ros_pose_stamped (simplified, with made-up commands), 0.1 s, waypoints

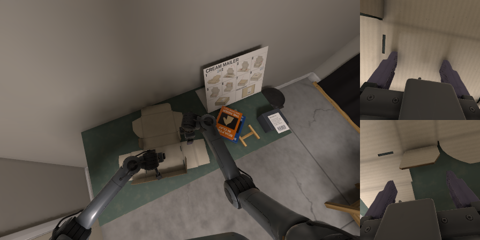R 449 -84 61, 0 0 -100, 100 6 0, 94. L 352 114 17, 21 1 -98, 6 -100 0, 80. Base. Head -8 68. Camera 216 -8 884, 37 -5 -93, -14 -99 0
right_pose: {position: {x: 0.4495, y: -0.0843, z: 0.0612}, orientation: {x: 0.686, y: 0.728, z: 0.000, w: 0.001}}
right_gripper: {position: 0.0937}
left_pose: {position: {x: 0.3519, y: 0.1139, z: 0.0172}, orientation: {x: -0.994, y: -0.031, z: -0.104, w: 0.003}}
left_gripper: {position: 0.0804}
base: {forward: 0.0000, left: 0.0000, turn_left: 0.000}
head: {pan: -0.140, tilt: 1.187}

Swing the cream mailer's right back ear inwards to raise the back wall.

right_pose: {position: {x: 0.4537, y: -0.0829, z: 0.0592}, orientation: {x: 0.686, y: 0.728, z: -0.001, w: 0.001}}
left_pose: {position: {x: 0.3518, y: 0.1139, z: 0.0073}, orientation: {x: -0.994, y: -0.031, z: -0.105, w: -0.002}}
base: {forward: 0.0003, left: -0.0002, turn_left: 0.000}
head: {pan: -0.130, tilt: 1.187}
